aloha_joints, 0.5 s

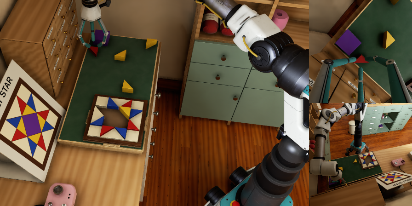R joints 15 102 -51 47 -53 72 64, 275 -854 85, 0 0 -100, 51 86 0, 33, tips 0 -23 199, 21 12 200, -20 12 199. Torso joints 309. Base. Camera 855 156 1165, -43 -44 -79, -77 63 6
[0.261, 1.782, -0.892, 0.813, -0.918, 1.248, 1.118, 0.19, 0.000, -0.023, 0.199, 0.021, 0.012, 0.200, -0.020, 0.012, 0.199, 0.309, 0.000, 0.000, 0.000]

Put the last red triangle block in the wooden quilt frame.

[0.249, 1.747, -0.904, 0.807, -0.917, 1.209, 1.117, 0.15, 0.000, -0.021, 0.199, 0.017, 0.010, 0.199, -0.018, 0.010, 0.199, 0.309, 0.000, 0.000, 0.000]
